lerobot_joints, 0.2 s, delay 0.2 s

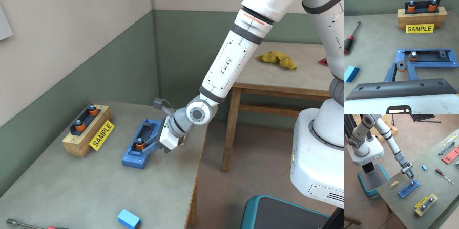R joints -33 34 120 -145 22 -21, 589 286 81, 68 19 -71, 26 -97 0, 28. Torso joints 514. Camera 289 716 599, 35 -71 -61, -91 -42 -4
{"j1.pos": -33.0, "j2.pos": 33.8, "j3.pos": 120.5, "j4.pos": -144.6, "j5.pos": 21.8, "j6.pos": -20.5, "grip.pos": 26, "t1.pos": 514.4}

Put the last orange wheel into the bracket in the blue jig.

{"j1.pos": -24.1, "j2.pos": 31.2, "j3.pos": 127.1, "j4.pos": -149.9, "j5.pos": 25.2, "j6.pos": -14.7, "grip.pos": 0, "t1.pos": 514.3}
